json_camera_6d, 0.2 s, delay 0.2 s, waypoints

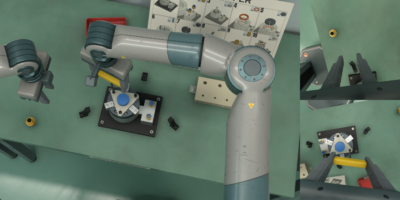R -112 -56 1200, -1 32 95, -87 -46 15, 79. L -305 -20 1237, -1 32 95, 20 -93 31, 36. Base. Camera 1328, 1 -32 -95
{"right": {"position": [-0.112, -0.056, 1.200], "rotation": [-0.486, 0.827, -0.283, -0.874, -0.463, 0.148], "gripper": 0.079}, "left": {"position": [-0.305, -0.020, 1.237], "rotation": [-0.980, -0.191, 0.059, 0.200, -0.929, 0.313], "gripper": 0.036}, "base": [0.000, 0.000, 0.000]}

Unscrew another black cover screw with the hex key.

{"right": {"position": [-0.111, -0.056, 1.202], "rotation": [0.517, 0.812, -0.272, -0.856, 0.487, -0.173], "gripper": 0.069}, "left": {"position": [-0.305, -0.020, 1.237], "rotation": [-0.978, -0.199, 0.055, 0.206, -0.928, 0.311], "gripper": 0.036}, "base": [0.000, 0.000, 0.000]}
